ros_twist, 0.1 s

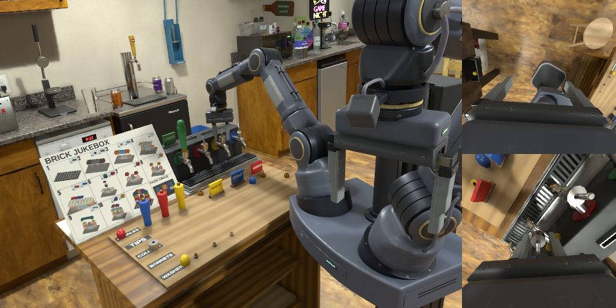R 164 -741 146, 0 0 -100, 89 -45 0, 39. L 331 369 429, 0 0 -100, 42 -91 0, 110. Base. Camera 631 677 674, -31 -87 -38, -93 36 -8

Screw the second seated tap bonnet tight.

right_twist: {linear: {x: 0.000, y: -0.001, z: 0.000}, angular: {x: 0.04, y: -0.01, z: 0.38}}
right_gripper: {position: 0.020}
left_twist: {linear: {x: 0.000, y: 0.000, z: 0.000}, angular: {x: 0.00, y: 0.00, z: 0.00}}
left_gripper: {position: 0.110}
cmd_vel: {linear: {x: 0.000, y: 0.000}, angular: {z: 0.00}}
